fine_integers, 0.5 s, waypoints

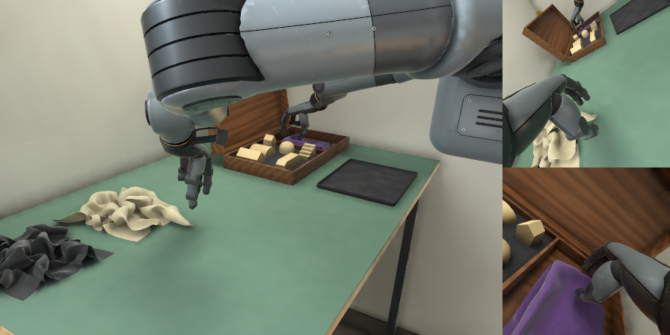R 662 -574 821, 14 -1 -99, 99 -2 14, 40, tips 17 18 124, 26 75 124, 6 76 125, -13 40 67. L 543 109 869, -1 0 -100, -40 92 0, 52, tips 17 -12 123, 27 -81 124, 6 -81 124, -13 -41 66. Base. Camera 42 745 1224, 48 -81 -34, -85 -52 4
66240,-57426,82104,21591,21229,1435,4045,1705,1849,12388,2612,7526,12445,560,7563,12493,-1310,4014,6659,54273,10858,86934,6372,-30640,-16,5248,1667,-1208,12316,2666,-8094,12441,560,-8117,12435,-1315,-4073,6648,0,0,0

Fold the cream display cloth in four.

65673,-57492,85214,21558,21352,1405,4034,1705,1863,12389,2606,7534,12442,560,7554,12497,-1337,3956,6673,54269,10859,86935,6297,-30647,-28,5229,1657,-1214,12316,2624,-8116,12419,560,-8192,12437,-1326,-4071,6658,4,-1,7
